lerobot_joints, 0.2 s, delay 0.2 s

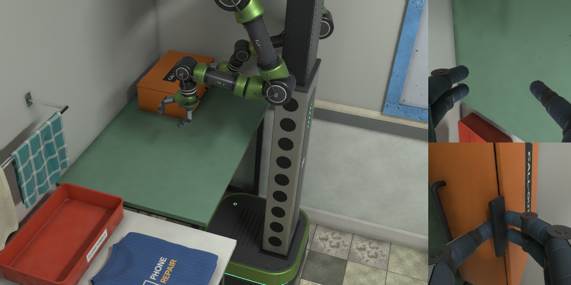R joints -15 -42 114 -8 -49 19, 337 -199 134, 90 0 -44, 44 0 90, 10, tips 0 -14 145, 12 13 146, -12 14 146. L joints 3 -33 131 0 -104 -3, 318 229 193, 56 0 -83, -83 0 -56, 70, tips 0 44 146, 12 -43 147, -12 -43 147. Torso joints 799. Base. Camera -427 1826 1401, 27 -75 -60, -94 -34 1
{"right_j1.pos": -14.6, "right_j2.pos": -42.1, "right_j3.pos": 114.2, "right_j4.pos": -8.1, "right_j5.pos": -49.2, "right_j6.pos": 18.8, "right_grip.pos": 8, "right_thumb_x.pos": 0.0, "right_thumb_y.pos": -13.7, "right_thumb_z.pos": 144.5, "right_index_x.pos": 11.5, "right_index_y.pos": 12.7, "right_index_z.pos": 145.9, "right_middle_x.pos": -11.5, "right_middle_y.pos": 13.6, "right_middle_z.pos": 146.2, "left_j1.pos": 2.5, "left_j2.pos": -33.1, "left_j3.pos": 131.2, "left_j4.pos": -0.4, "left_j5.pos": -104.1, "left_j6.pos": -2.6, "left_grip.pos": 55, "left_thumb_x.pos": 0.0, "left_thumb_y.pos": 44.1, "left_thumb_z.pos": 145.7, "left_index_x.pos": 11.5, "left_index_y.pos": -42.9, "left_index_z.pos": 146.6, "left_middle_x.pos": -11.5, "left_middle_y.pos": -42.9, "left_middle_z.pos": 146.5, "t1.pos": 799.0, "forward.pos": 0.0, "left.pos": 0.0, "turn_left.pos": 0.0}

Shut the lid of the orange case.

{"right_j1.pos": -14.6, "right_j2.pos": -42.1, "right_j3.pos": 114.2, "right_j4.pos": -8.1, "right_j5.pos": -49.2, "right_j6.pos": 18.8, "right_grip.pos": 16, "right_thumb_x.pos": 0.0, "right_thumb_y.pos": -20.2, "right_thumb_z.pos": 145.8, "right_index_x.pos": 11.5, "right_index_y.pos": 17.8, "right_index_z.pos": 146.6, "right_middle_x.pos": -11.5, "right_middle_y.pos": 18.2, "right_middle_z.pos": 146.2, "left_j1.pos": 2.6, "left_j2.pos": -33.1, "left_j3.pos": 131.1, "left_j4.pos": -0.4, "left_j5.pos": -104.0, "left_j6.pos": -2.6, "left_grip.pos": 56, "left_thumb_x.pos": 0.0, "left_thumb_y.pos": 44.4, "left_thumb_z.pos": 145.7, "left_index_x.pos": 11.5, "left_index_y.pos": -43.2, "left_index_z.pos": 146.6, "left_middle_x.pos": -11.5, "left_middle_y.pos": -43.2, "left_middle_z.pos": 146.5, "t1.pos": 799.1, "forward.pos": -0.1, "left.pos": 0.0, "turn_left.pos": 0.0}
